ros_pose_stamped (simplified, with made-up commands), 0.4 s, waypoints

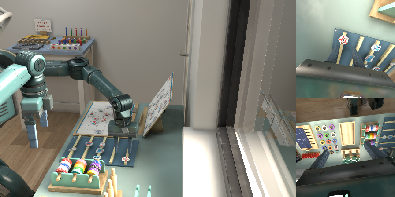R 316 -284 295, 0 0 -100, 0 100 0, 110. L 546 33 33, 0 1 -100, -99 12 0, 42. Base. Camera 576 -1168 795, 5 91 -41, 100 -5 2
right_pose: {position: {x: 0.3157, y: -0.2845, z: 0.2954}, orientation: {x: 0.000, y: -1.000, z: 0.000, w: 0.000}}
right_gripper: {position: 0.1100}
left_pose: {position: {x: 0.5461, y: 0.0330, z: 0.0332}, orientation: {x: -0.663, y: 0.749, z: 0.004, w: 0.003}}
left_gripper: {position: 0.0415}
base: {forward: 0.0000, left: 0.0000, turn_left: 0.000}

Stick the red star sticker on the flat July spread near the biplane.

right_pose: {position: {x: 0.3152, y: -0.2844, z: 0.2955}, orientation: {x: 0.000, y: -1.000, z: 0.000, w: 0.000}}
left_pose: {position: {x: 0.5569, y: 0.0105, z: 0.0307}, orientation: {x: -0.662, y: 0.750, z: 0.002, w: 0.004}}
base: {forward: -0.0002, left: 0.0003, turn_left: 0.000}
